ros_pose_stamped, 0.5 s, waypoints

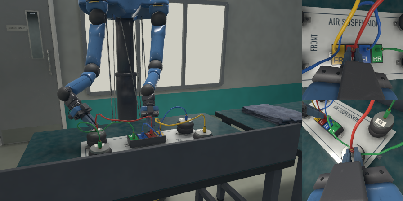R 570 -316 125, 49 56 -67, 76 -65 1, 13. L 618 -31 84, 59 -11 -80, -18 -98 1, 13. Base. Camera 1607 -362 499, -92 31 -24, 32 95 -1
right_pose: {position: {x: 0.5697, y: -0.3156, z: 0.1253}, orientation: {x: -0.828, y: -0.385, z: -0.372, w: 0.168}}
right_gripper: {position: 0.0129}
left_pose: {position: {x: 0.6178, y: -0.0313, z: 0.0842}, orientation: {x: 0.946, y: -0.084, z: 0.313, w: 0.031}}
left_gripper: {position: 0.0130}
base: {forward: 0.0000, left: 0.0000, turn_left: 0.000}

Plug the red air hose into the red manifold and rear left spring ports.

right_pose: {position: {x: 0.5704, y: -0.3147, z: 0.1180}, orientation: {x: -0.831, y: -0.384, z: -0.365, w: 0.169}}
right_gripper: {position: 0.0000}
left_pose: {position: {x: 0.6172, y: -0.0309, z: 0.0760}, orientation: {x: 0.949, y: -0.084, z: 0.303, w: 0.030}}
left_gripper: {position: 0.0000}
